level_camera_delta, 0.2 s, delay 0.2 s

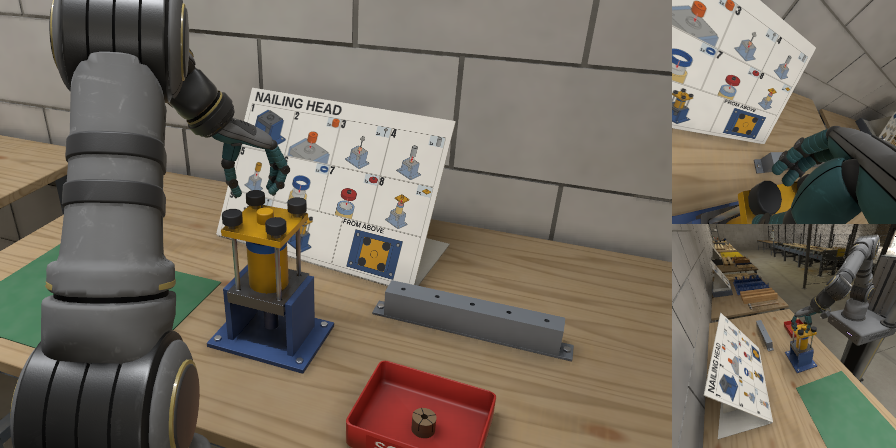R -115 371 806, 0 100 0, 95 0 33, 37, tips 12 15 105, 20 64 106, 5 64 106. Base. Camera 605, 0 47 88, 100 0 0

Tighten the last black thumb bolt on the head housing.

R500490501500500500499t501501500i500499500m500500500 B500500500
